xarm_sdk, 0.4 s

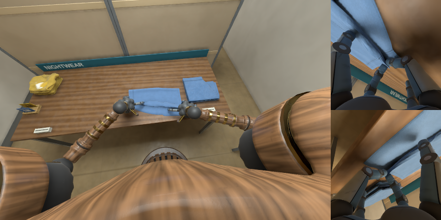R 511 -227 35, 57 0 -82, 82 0 57, 0, tips 0 -8 175, 120 0 176, 0 11 175, -115 0 177. L 628 218 33, 59 0 -81, -81 7 -59, 0, tips 0 13 175, 115 0 177, 0 -6 173, -116 0 177. Base. Camera 96 -11 870, 44 -7 -89, -16 -99 0
right.set_servo_cartesian([511.5, -227.4, 35.3, 145.1, -0.1, 90.2])
right.set_gripper_position(0)
right.move_thumb(0.0, -8.0, 174.7)
right.move_index(119.5, 0.0, 176.1)
right.move_middle(0.5, 11.0, 175.2)
right.move_ring(-115.2, 0.2, 177.0)
left.set_servo_cartesian([627.7, 217.5, 33.3, -144.0, 2.2, -93.1])
left.set_gripper_position(0)
left.move_thumb(0.0, 12.9, 175.0)
left.move_index(115.4, 0.2, 177.0)
left.move_middle(-0.2, -6.3, 173.0)
left.move_ring(-115.6, 0.0, 176.9)
base.move(0.0, 0.0, 0.0)

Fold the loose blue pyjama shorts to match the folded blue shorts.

right.set_servo_cartesian([509.6, -227.0, 35.4, 146.8, 0.1, 90.2])
right.move_thumb(0.0, 10.8, 161.1)
right.move_index(119.4, 0.0, 176.2)
right.move_middle(0.4, -19.2, 151.7)
right.move_ring(-115.6, 0.2, 177.1)
left.set_servo_cartesian([625.6, 217.7, 33.2, -146.4, 2.2, -93.2])
left.move_thumb(0.0, -7.1, 161.0)
left.move_index(115.5, 0.2, 177.0)
left.move_middle(-0.1, 20.5, 151.6)
left.move_ring(-115.2, 0.0, 177.0)
base.move(-0.1, 0.0, 0.0)
